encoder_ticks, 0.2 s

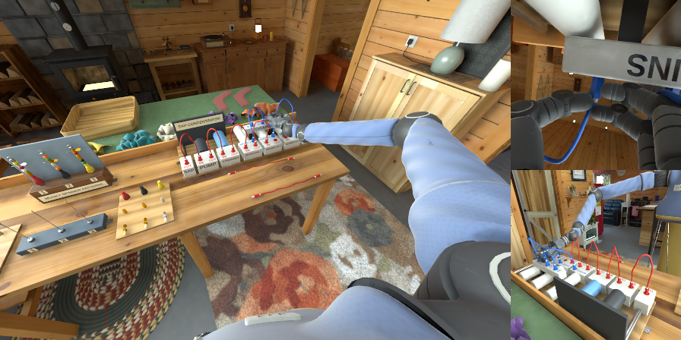R joints 74 48 -104 76 14 -31 -1, 1128 -432 144, 97 -5 -24, 3 100 -8, 1, tips 0 -15 158, 15 14 161, -15 4 159. Torso joints 757. Base. Head -16 46. Camera 123 -17 762, 67 -19 -72, -28 -96 0
2889,2592,861,2910,2208,1695,2037,1,0,-15,158,15,14,161,-15,4,159,757,0,0,2048,1866,2570

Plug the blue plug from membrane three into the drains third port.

2890,2595,861,2915,2211,1693,2036,0,0,-14,156,15,13,157,-15,11,158,758,0,0,2048,1866,2570
